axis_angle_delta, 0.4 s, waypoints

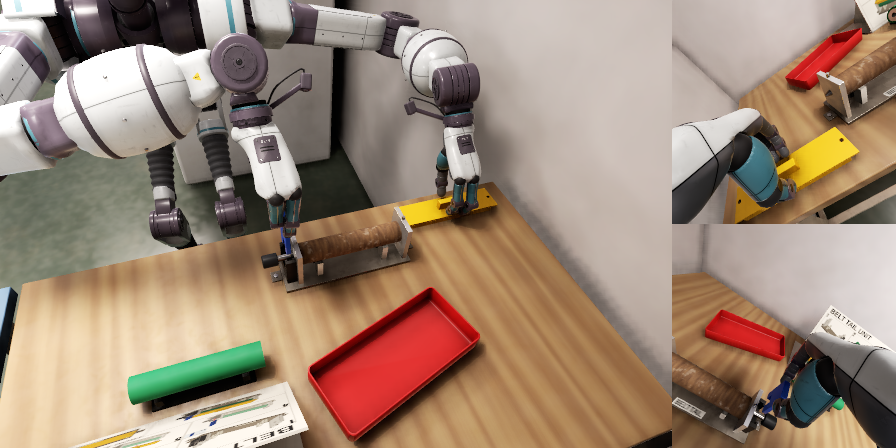R 698 226 182, 0 0 -100, 100 6 0, 13, tips 21 35 153, 24 81 154, 9 55 79. L 593 622 40, 1 0 -100, -100 -5 -1, 38, tips 21 -29 153, 30 -87 154, 6 -87 155. Base. Camera 1180 175 717, -63 19 -75, 25 97 3

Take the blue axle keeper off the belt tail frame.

right position: 6.9 -1.6 -3.8; rotation: 0.52 0.84 -0.17 0.1; gripper: 0.0; thumb: 0.3 2.6 -0.9; index: 0.4 -2.7 -1.0; middle: 0.0 0.0 0.0
left position: 0.1 0.0 0.0; thumb: 0.0 0.0 0.0; index: 0.0 0.0 0.0; middle: 0.0 0.0 0.0
base: 0.0 0.0 0.0
